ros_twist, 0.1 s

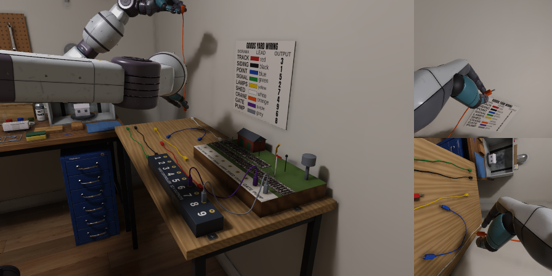R 858 377 160, 67 21 -71, -35 93 -6, 18, tips 21 32 154, 23 84 155, 9 55 92. L 863 380 571, 34 -87 -35, -93 -26 -27, 0, tips 22 -46 153, 24 -73 156, 9 -56 78. Base. Camera 417 -832 445, 41 85 -33, 90 -43 1

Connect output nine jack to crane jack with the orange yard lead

right_twist: {linear: {x: 0.062, y: 0.022, z: -0.017}, angular: {x: 0.00, y: 0.00, z: 0.00}}
right_gripper: {position: 0.017}
right_thumb: {thumb_x: 0.000, thumb_y: 0.000, thumb_z: 0.000}
right_index: {index_x: 0.000, index_y: 0.000, index_z: 0.000}
right_middle: {middle_x: 0.000, middle_y: 0.000, middle_z: 0.000}
left_twist: {linear: {x: 0.000, y: 0.000, z: 0.000}, angular: {x: 0.00, y: 0.00, z: 0.00}}
left_gripper: {position: 0.000}
left_thumb: {thumb_x: 0.000, thumb_y: 0.000, thumb_z: 0.000}
left_index: {index_x: 0.000, index_y: 0.000, index_z: 0.000}
left_middle: {middle_x: 0.000, middle_y: 0.000, middle_z: 0.000}
cmd_vel: {linear: {x: 0.000, y: 0.000}, angular: {z: 0.00}}
